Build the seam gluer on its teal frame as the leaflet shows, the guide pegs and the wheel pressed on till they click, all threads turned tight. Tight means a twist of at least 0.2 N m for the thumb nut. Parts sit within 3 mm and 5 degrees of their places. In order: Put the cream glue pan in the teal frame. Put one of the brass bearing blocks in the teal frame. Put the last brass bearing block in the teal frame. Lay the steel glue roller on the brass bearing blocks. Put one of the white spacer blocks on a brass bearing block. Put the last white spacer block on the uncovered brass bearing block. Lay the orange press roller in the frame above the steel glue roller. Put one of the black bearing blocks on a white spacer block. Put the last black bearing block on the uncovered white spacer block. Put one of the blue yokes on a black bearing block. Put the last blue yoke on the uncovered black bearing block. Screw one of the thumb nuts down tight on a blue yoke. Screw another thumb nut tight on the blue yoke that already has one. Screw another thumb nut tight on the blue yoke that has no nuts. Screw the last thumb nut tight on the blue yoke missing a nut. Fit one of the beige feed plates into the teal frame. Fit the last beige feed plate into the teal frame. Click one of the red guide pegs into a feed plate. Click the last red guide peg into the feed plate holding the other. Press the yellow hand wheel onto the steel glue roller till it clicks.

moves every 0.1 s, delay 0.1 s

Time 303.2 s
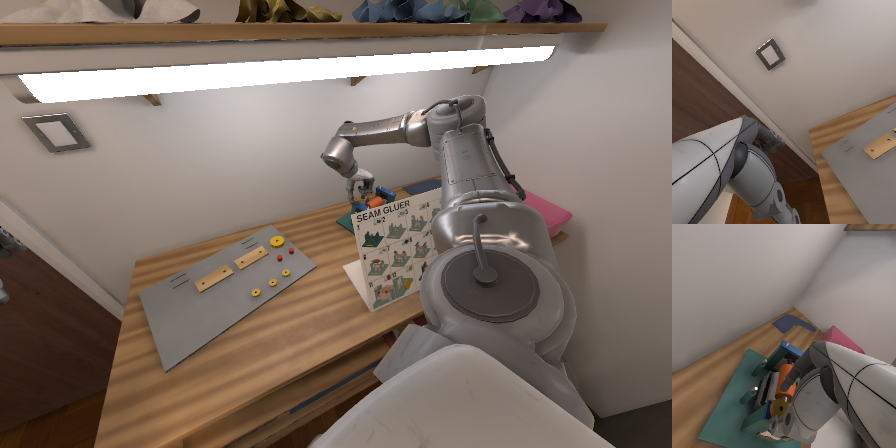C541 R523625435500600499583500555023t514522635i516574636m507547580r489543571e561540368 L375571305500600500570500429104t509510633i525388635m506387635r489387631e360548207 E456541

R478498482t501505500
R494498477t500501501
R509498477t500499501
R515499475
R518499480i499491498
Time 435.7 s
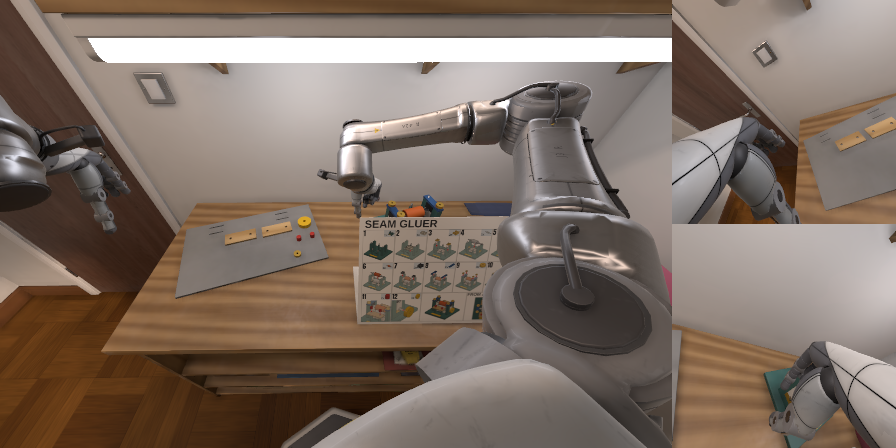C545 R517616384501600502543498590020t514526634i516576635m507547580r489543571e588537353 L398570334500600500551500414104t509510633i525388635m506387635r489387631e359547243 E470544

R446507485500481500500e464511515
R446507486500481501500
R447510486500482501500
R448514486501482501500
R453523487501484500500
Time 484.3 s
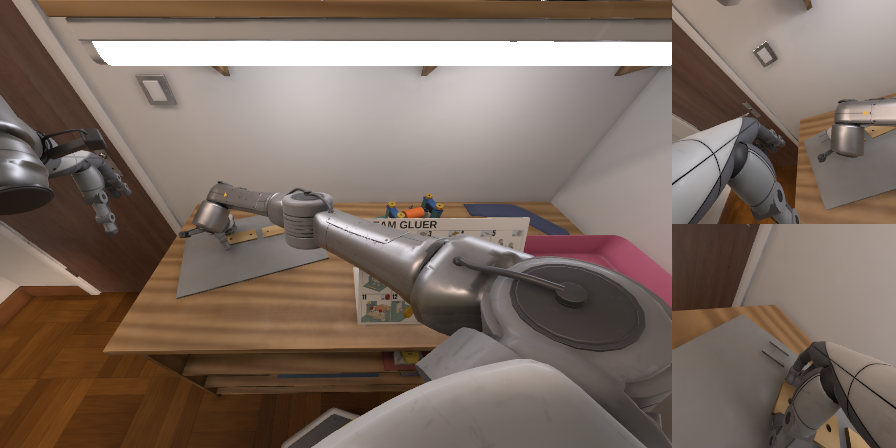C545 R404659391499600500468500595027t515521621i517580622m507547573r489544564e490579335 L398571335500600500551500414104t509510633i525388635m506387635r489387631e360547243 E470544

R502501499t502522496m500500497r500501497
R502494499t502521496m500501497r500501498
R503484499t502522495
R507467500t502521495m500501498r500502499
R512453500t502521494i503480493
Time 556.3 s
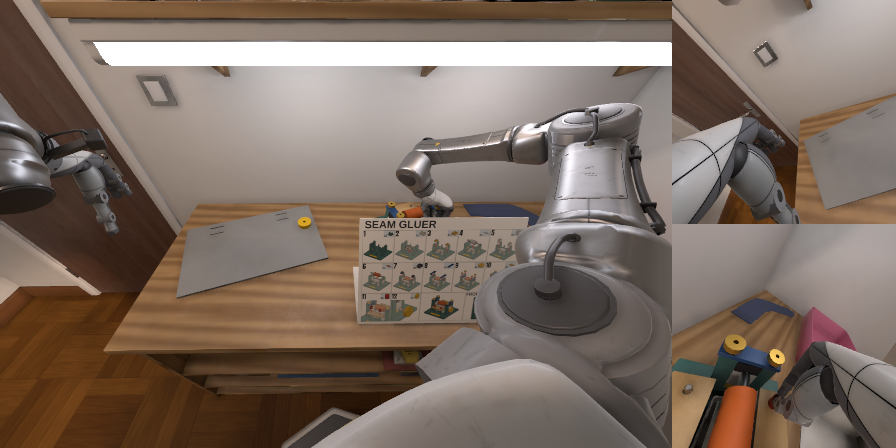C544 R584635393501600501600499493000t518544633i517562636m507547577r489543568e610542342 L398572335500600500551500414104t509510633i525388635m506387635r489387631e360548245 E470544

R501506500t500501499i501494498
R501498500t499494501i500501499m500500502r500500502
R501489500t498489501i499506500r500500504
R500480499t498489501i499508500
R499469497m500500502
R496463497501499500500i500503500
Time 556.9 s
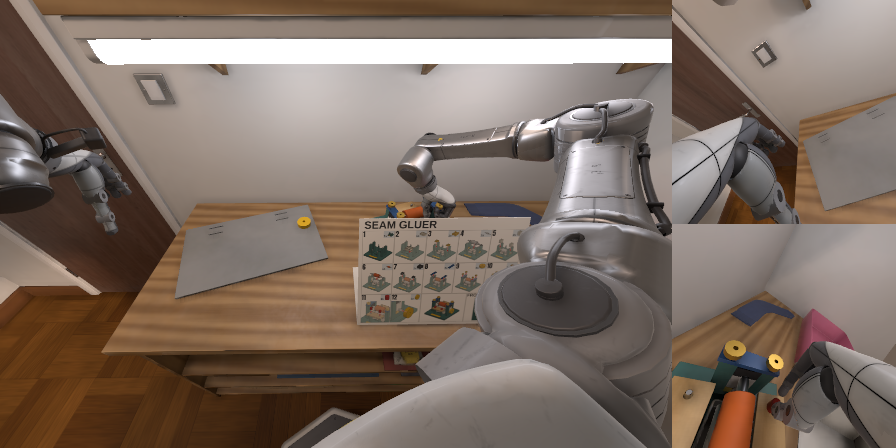C545 R584630392501600500600499493007t516534634i517567635m507547579r489543571e611538338 L398571334500600500550500414104t509510633i525388635m506387635r489387631e359547242 E470544

R484461499502495500500
R469464501504490500500
R455476503505485499500
R447490504506483499500
R444499503506482499500
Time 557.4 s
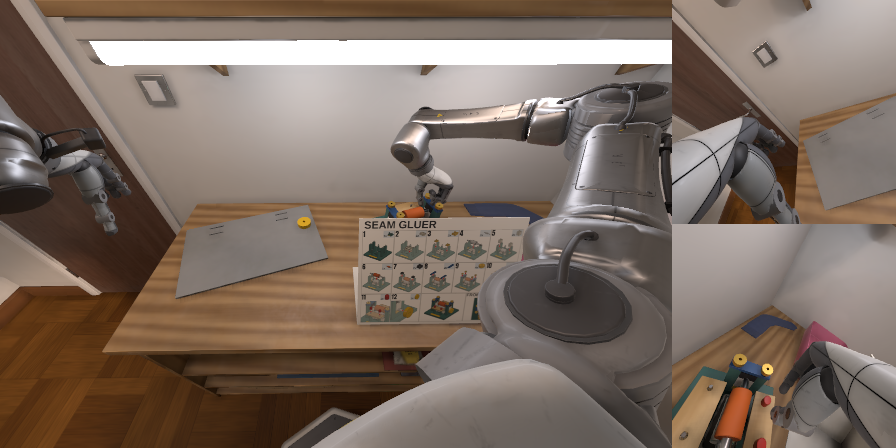C545 R570614394501600506600499510010t516532634i517569635m507547580r489544571e607535341 L398571335500600500551500414104t509510633i525388635m506387635r489387631e359547243 E470544

R444501503507481499500e472507521
R444501502507481499500e469505521
R445501503507481499500
R447502503506481499500
R450502504505481498500
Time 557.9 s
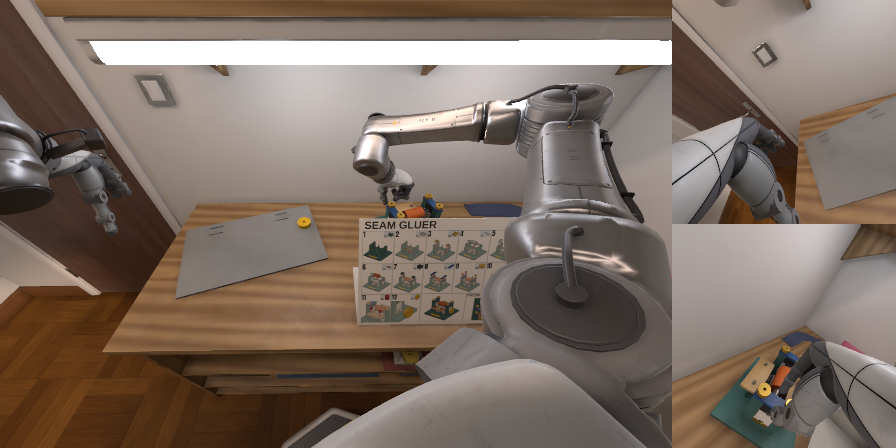C545 R544615396499599516592494539010t516532634i517569635m507547580r489544571e596537349 L398571334500600500551500414104t509510633i525388635m506387635r489387631e359547243 E470544

R455503504503481496500
R460504504501482495500
R466505504500482493500
R471505505499482492500
R475506505498483491500
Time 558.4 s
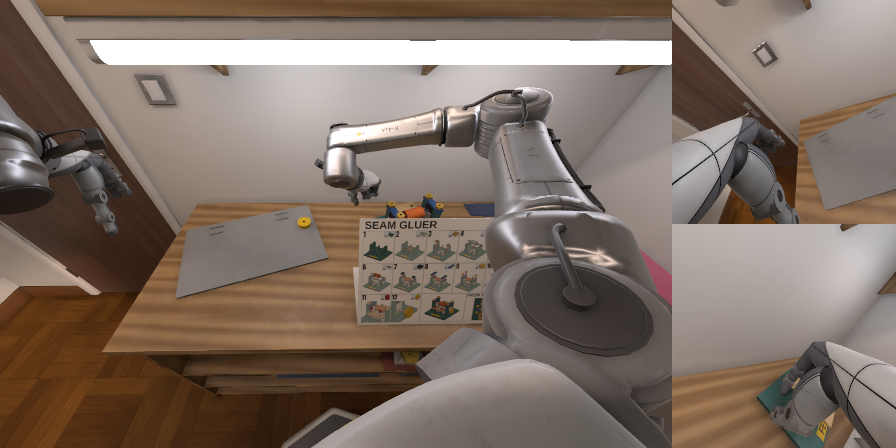C545 R520617399502598520571485569010t516532634i517569635m507547580r489544571e579540357 L398571334500600500551500414104t509510633i525388635m506387635r489387631e359547243 E470544

R476506505497483491500
R477507505497483491500
R477507505497483491500
R478506505498483491500
R477505505498483491500
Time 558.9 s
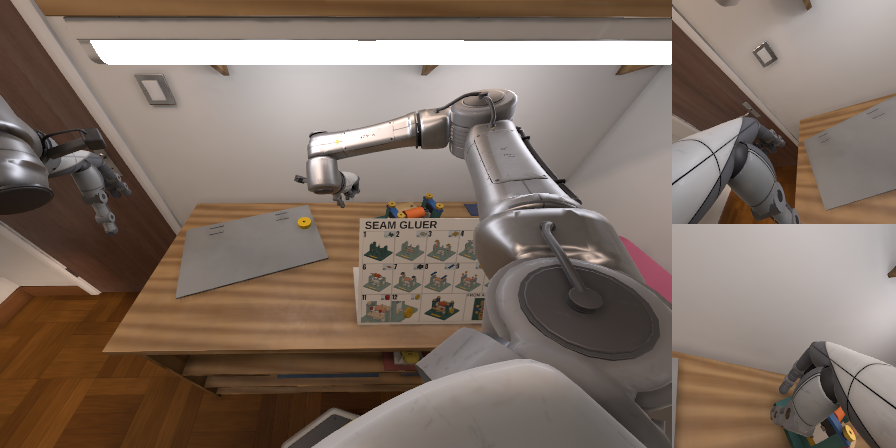C545 R508621402513598516543479588010t516532634i517569635m507547580r489544571e568542359 L398571334500600500551500414104t509510633i525388635m506387635r489387631e359547243 E470544

R477506504497483491500
R477507505497483491500
R477507505497483491500
R477507504497483490500
R478506504498483490500
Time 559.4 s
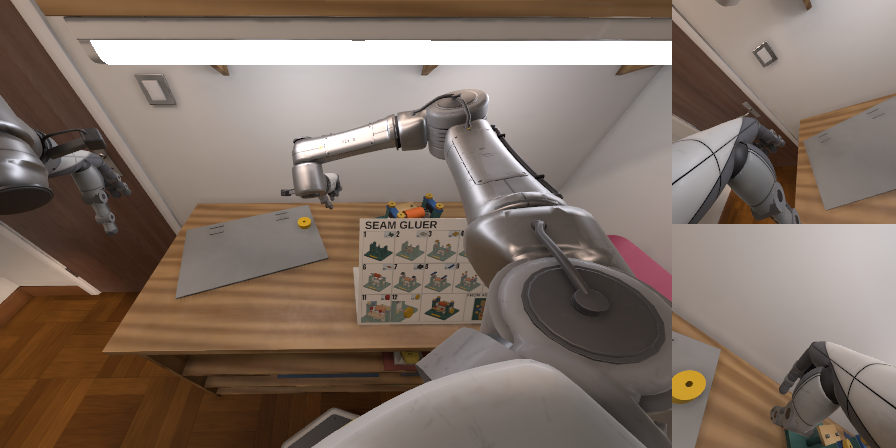C545 R497625406525595517511480597010t516532634i517569635m507547580r489544571e558543361 L398571334500600500551500414104t509510633i525388635m506387635r489387631e360547243 E470544

R478506504498483491500
R477506505497483491500
R478506505497484491500
R478507504497484491500
R478507504497483491500
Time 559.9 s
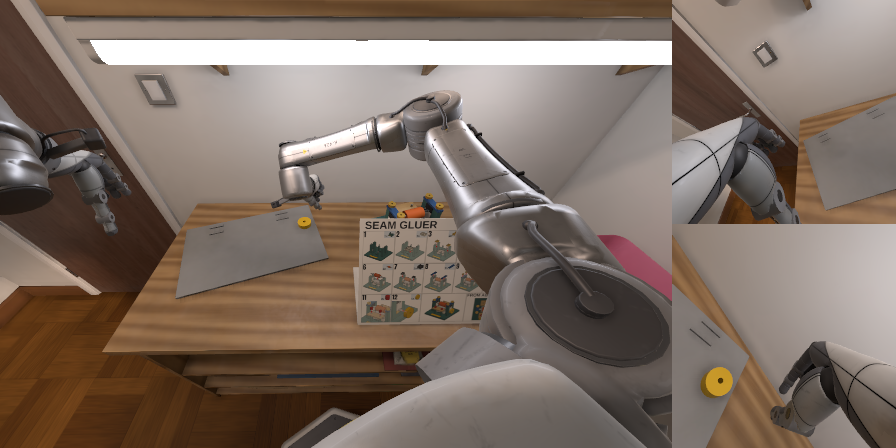C545 R486628408536591521481485597010t516532634i517569635m507547580r489544571e550543361 L398571334500600500551500414104t509510633i525388635m506387635r489387631e360547243 E470544

R478507504497483491500
R478508504497483491500
R479513504497484492500
R482517503498486493500
R489520501499491496500
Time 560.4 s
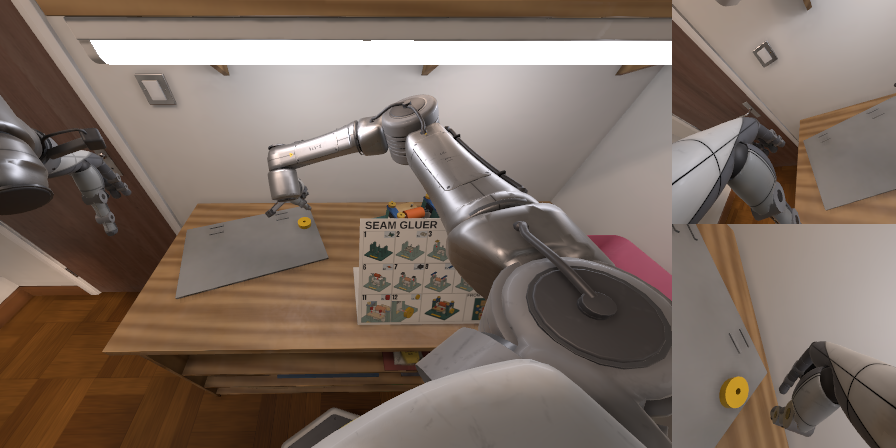C545 R475633411544586527452497588010t516532634i517569635m507547580r489544571e540546361 L398571334500600500551500414104t509510633i525388635m506387635r489387631e360547243 E470544

R496519500
R500512499500499500500
hold
R501499499
hold
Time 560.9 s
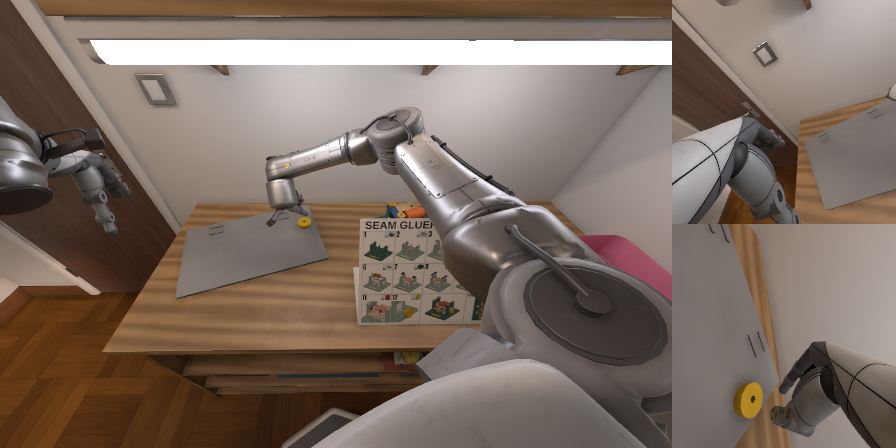C545 R472641412545584530445500583010t516532634i517569635m507547580r489544571e536550361 L398571334500600500551500414104t509510633i525388635m506387635r489387631e360547243 E470544

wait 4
R502499500
hold
hold
hold
Rt499496500i499505500
Rt499492500i500508500
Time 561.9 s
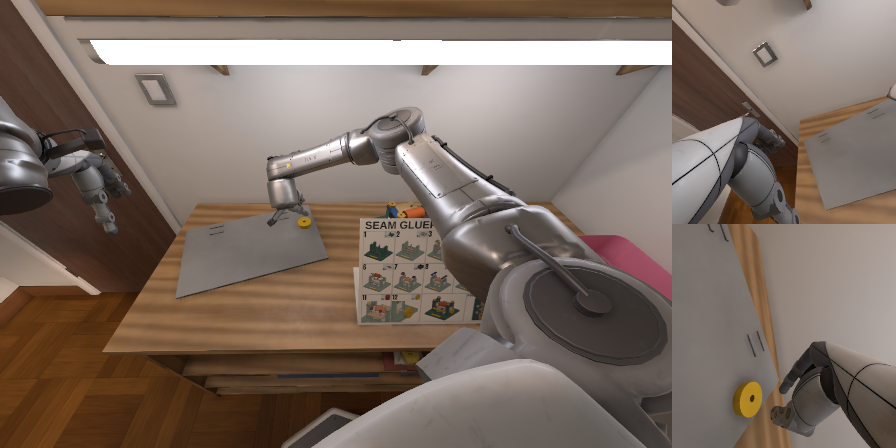C545 R472641412545584530445500583010t516532634i517569635m507547580r489544571e537550361 L398571334500600500551500414104t509510633i525388635m506387635r489387631e360547243 E470544

Rt498489500i499511500
Rt498489500i500511500
Rt498489500i500511500
Rt498490500i500510500
hold
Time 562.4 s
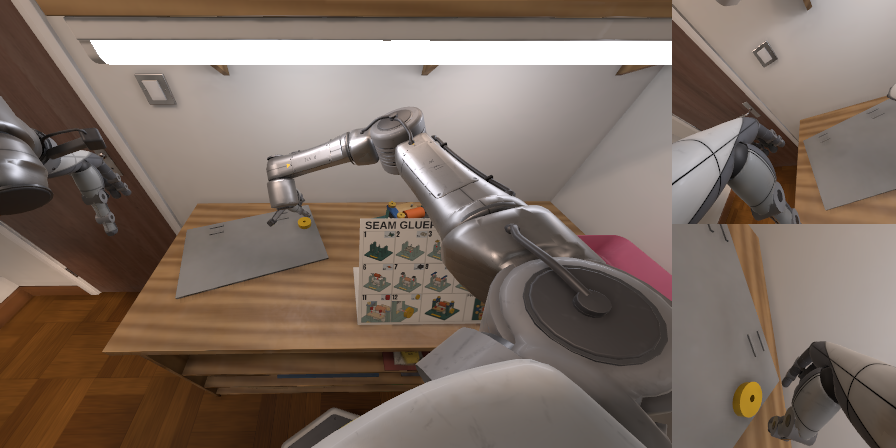C545 R472641412545584530445500583031t513518634i516584635m507547580r489544571e537550361 L398571334500600500551500414104t509510633i525388635m506387635r489387631e360547243 E470544

hold
hold
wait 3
R500500498501500499500
R500502498502500497500
R499504498504499494500
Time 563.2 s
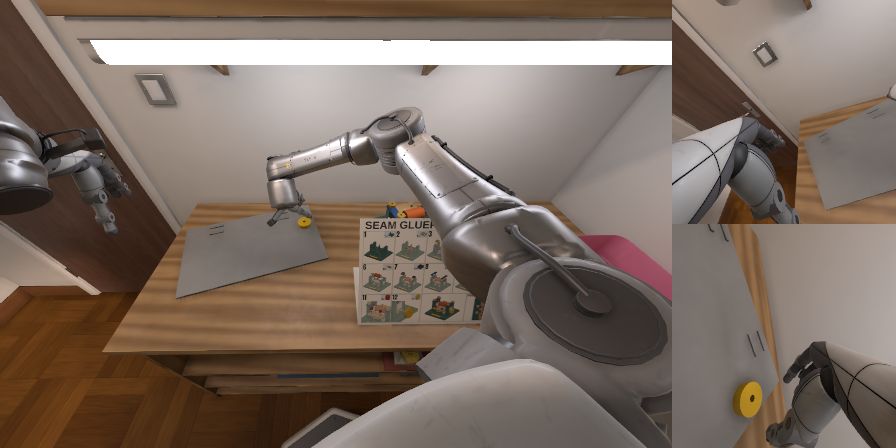C545 R472641412546584530445500583041t512512634i516590635m507547580r489544571e536550361 L398571334500600500551500414104t509510633i525388635m506387635r489387631e360547243 E470544

R499506498506499491500
R498508497507500490500
R499508498508500489500
R499508498508500489500
R499509498507500489500
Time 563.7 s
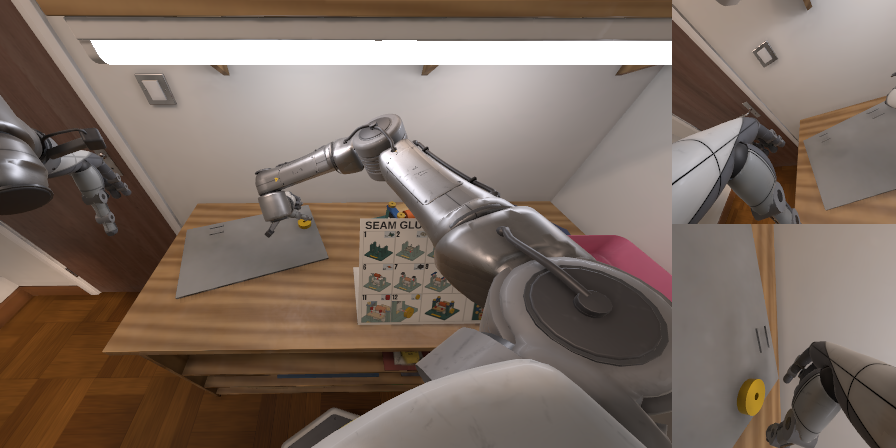C545 R472645412559571540444500583041t512512634i516590635m507547580r489544571e524555358 L398571334500600500551500414104t509510633i525388635m506387635r489387631e360547243 E470544

R499514498506500491500
R500522498504500495500
R501525498502500498500
R501520499
R501511499
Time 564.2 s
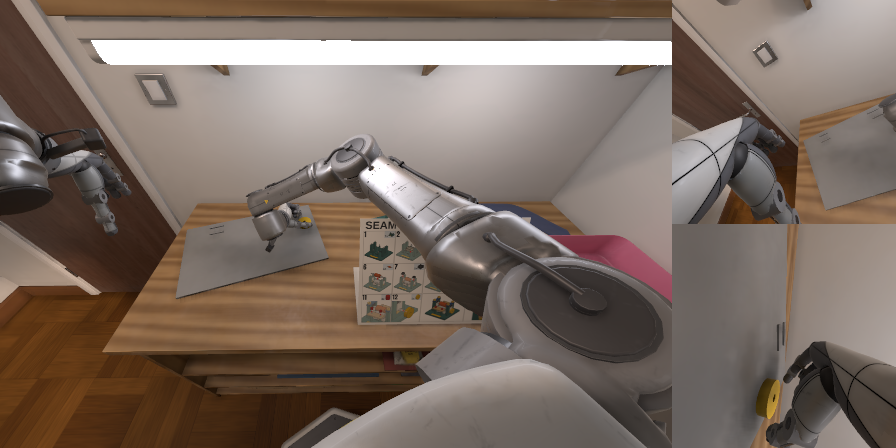C545 R472653412566561544444500583041t512512634i516590635m507547580r489544571e517562355 L398571334500600500551500414104t509510633i525388635m506387635r489387631e360547243 E470544

R502504499500499500500
hold
hold
hold
Rt501505500i500496500
Rt501506500i500494500
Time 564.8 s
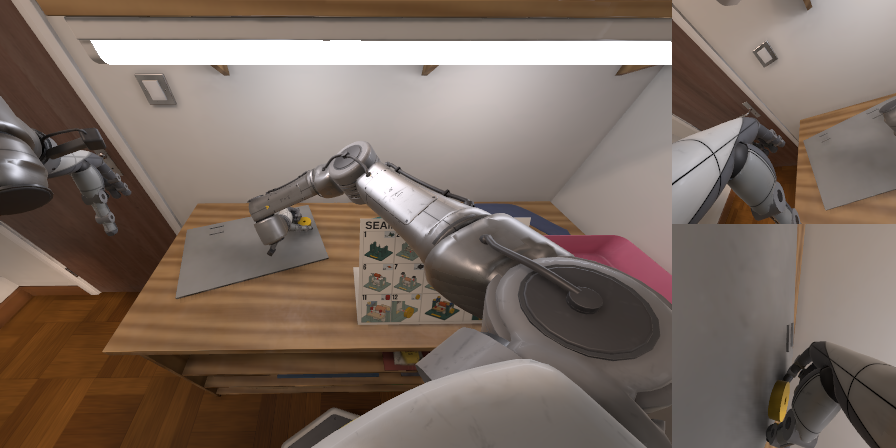C545 R472656412566561545444500583040t512512634i516590635m507547580r489544571e516565354 L398571334500600500551500414104t509510633i525388635m506387635r489387631e360547243 E470544

hold
Ri500495500
Ri500495500
Rt500501500i500495500
Rt500502500i500495500
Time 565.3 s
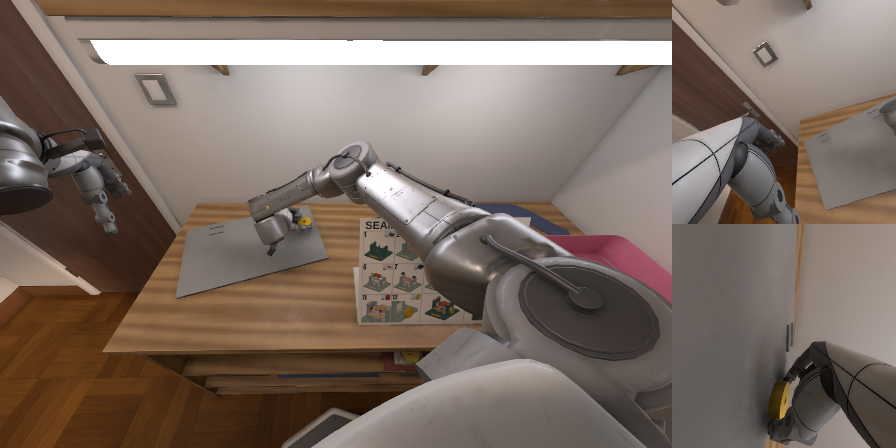C545 R472656412566561545444500583030t513518634i516581635m507547580r489544571e517565354 L398571334500600500551500414104t509510633i525388635m506387635r489387631e360547243 E470544

Rt500503500i500495500
Rt500502500i501498500
Rt500509499i501492499m500500498r500500498
Rt501517497i502485497m500500496r500500497
Rt501519496i502482496r500500497
Rt501520496i502480495m500500497r500500497
Rt501519496m500500497r500500497
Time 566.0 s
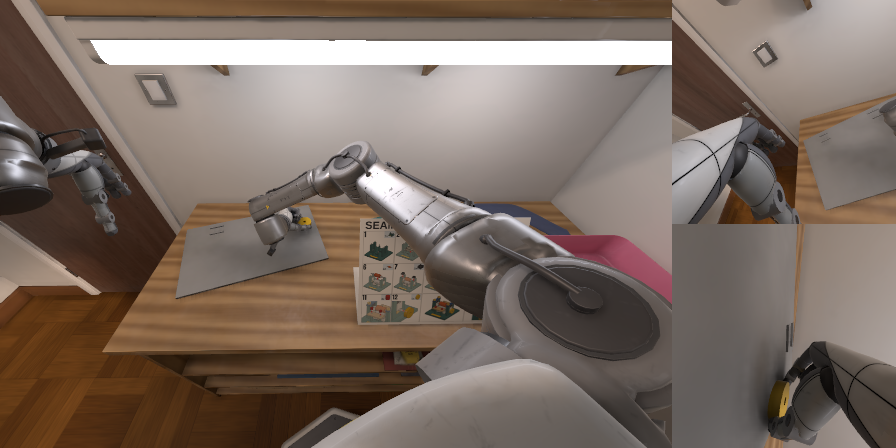C545 R472656412566561545444500583027t514520634i516579635m507547576r489544568e517565354 L398571334500600500551500414104t509510633i525388635m506387635r489387631e360547243 E470544

Rt501519496m500500497r500500497
Rt501519497m500500497r500500497
Rt501519497m500500497r500501497
Rt501519497i503480496m500500497r500501497
Rt501519496m500500497r500501497
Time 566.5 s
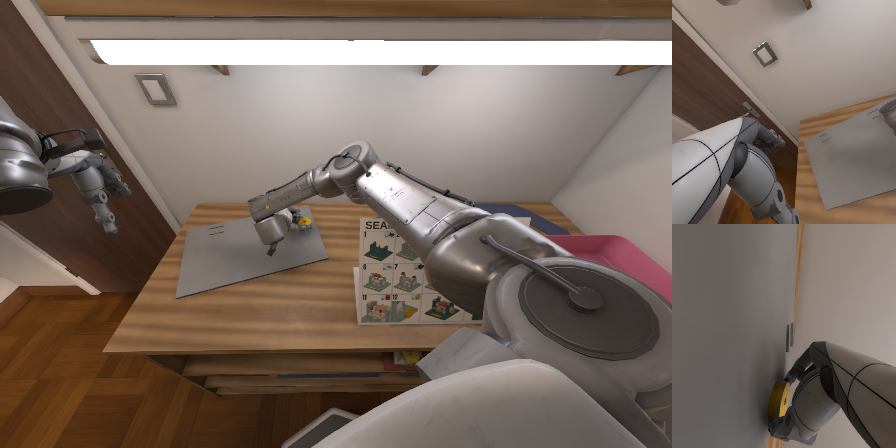C545 R472656412566561545444500583027t514520634i515579635m507547572r489544563e517565354 L398571334500600500551500414104t509510633i525388635m506387635r489387631e360547243 E470544

R501495499t502533490i505467489m500501498r500501499
R501486499t506550479i509451477
R502476499499501503500t507555474i510447471m500501499r500501499
R503468497498503507500t507555474i511445470
R505469495496506512500t506551476i511442469r500501499
